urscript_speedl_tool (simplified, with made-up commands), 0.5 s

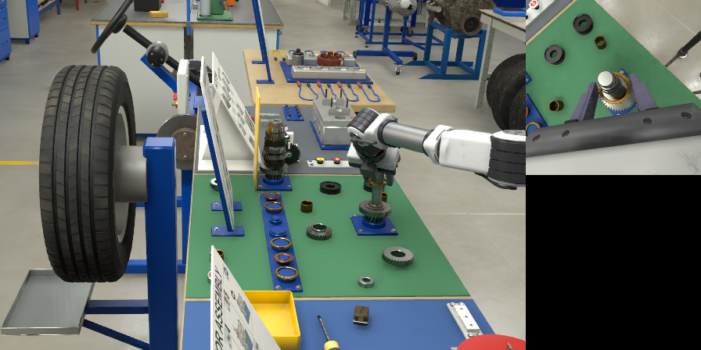R 304 614 1486, 29 76 58, 90 0 -44, 49. Base. Camera 748, 1 38 92, 100 -4 0

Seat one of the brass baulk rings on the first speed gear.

speedl(in_tool([-0.060, -0.001, 0.072, 0.00, 0.01, 0.00]), a=5)
rq_move(165)
set_base([0.000, 0.000, 0.000])
